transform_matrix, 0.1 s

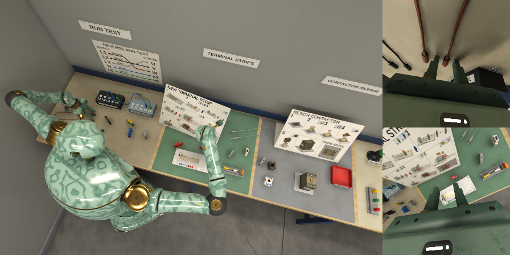R 489 -293 314, 36 13 -93, 3 -99 -13, 34. L 280 476 15, 24 -43 -87, 86 50 -1, 33. Base. Camera 44 -457 1415, 36 21 -91, 58 -82 4
right matrix: 0.934 0.032 0.356 0.489 -0.016 -0.991 0.131 -0.293 0.357 -0.129 -0.925 0.314; gripper: 0.034
left matrix: -0.440 0.864 0.245 0.280 0.749 0.504 -0.430 0.476 -0.494 -0.006 -0.869 0.015; gripper: 0.033
base: 0.000 0.000 0.000

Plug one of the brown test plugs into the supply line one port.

left matrix: -0.441 0.864 0.243 0.280 0.749 0.504 -0.431 0.475 -0.495 -0.008 -0.869 0.015; gripper: 0.000
